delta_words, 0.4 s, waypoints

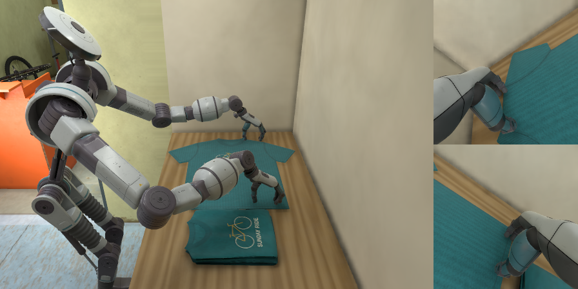R 210 955 1211, 0 100 -1, 100 0 0, 74, tips 21 11 153, 30 105 155, 6 106 154. L 211 960 1828, -1 100 0, -100 -1 0, 74, tips 21 -11 153, 30 -105 155, 6 -105 154. Base. Camera 994, -1 48 88, 100 1 0

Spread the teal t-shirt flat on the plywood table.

R down 2 tipaway 0 open 1t500499500i500500500m500500500 L left 1 down 3 near 1 tipaway 0 open 1t500500500i500499500m500500500 B500500500
